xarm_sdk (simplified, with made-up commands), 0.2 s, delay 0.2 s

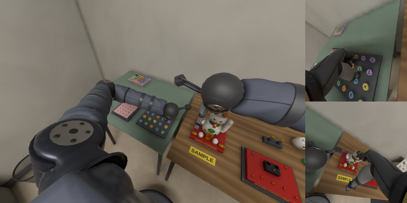R 433 85 270, 0 0 -100, 100 0 0, 96, tips 15 -12 123, 21 106 124, 4 106 125, -13 107 122, -28 104 102. L 483 296 42, 2 2 -100, -56 -83 -3, 12, tips 15 -27 125, 15 -66 125, 6 -43 74, -10 -40 66, -21 -39 60. Base. Camera 111 56 601, 53 49 -69, 67 -74 0
right.set_servo_cartesian([432.9, 84.9, 270.2, -180.0, 0.0, 90.0])
right.set_gripper_position(850)
right.move_thumb(14.9, -12.0, 123.1)
right.move_index(21.1, 105.6, 124.2)
right.move_middle(3.9, 106.3, 125.3)
right.move_ring(-12.6, 106.7, 121.6)
right.move_little(-28.2, 104.4, 102.2)
left.set_servo_cartesian([482.6, 296.2, 41.6, -178.2, -0.1, -34.3])
left.set_gripper_position(109)
left.move_thumb(14.9, -27.3, 124.5)
left.move_index(15.3, -65.8, 125.3)
left.move_middle(6.3, -43.5, 74.3)
left.move_ring(-10.0, -40.4, 65.9)
left.move_little(-21.3, -39.3, 59.6)
base.move(0.0, 0.0, 0.0)

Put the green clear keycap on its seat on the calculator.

right.set_servo_cartesian([432.8, 84.8, 270.4, -180.0, 0.0, 90.0])
left.set_servo_cartesian([482.5, 295.9, 26.0, -178.2, -0.1, -34.4])
left.move_thumb(14.8, -27.4, 124.0)
left.move_index(15.1, -66.1, 125.4)
left.move_middle(6.2, -43.5, 74.3)
left.move_ring(-10.0, -40.4, 66.0)
left.move_little(-21.0, -39.3, 59.7)
